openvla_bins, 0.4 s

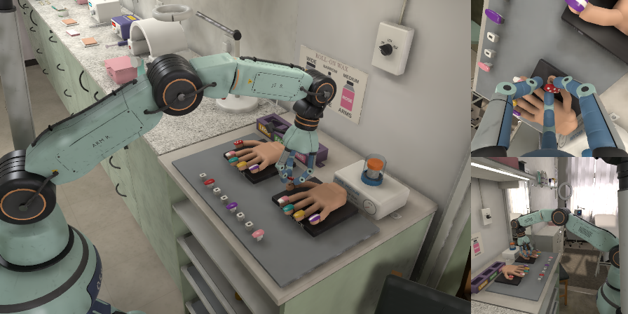R 149 53 1063, -18 87 45, 81 -12 57, 20, tips 0 -21 147, 15 7 148, -15 8 148. Base. Camera 1619, -1 -82 -58

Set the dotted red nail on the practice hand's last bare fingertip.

128 131 130 128 128 128 32 128 128 128 128 128 128 128 128 128 128 128 128
